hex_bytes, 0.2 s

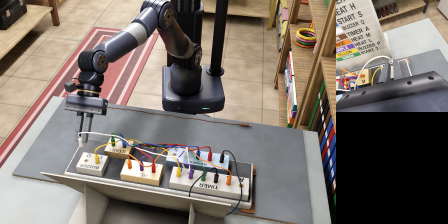R -245 745 775, -14 73 -67, -98 -1 19, 11. Base. Camera 1022, 0 64 77, 100 -1 0

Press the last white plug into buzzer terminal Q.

71F7F88F57F881F82FFFF800800800
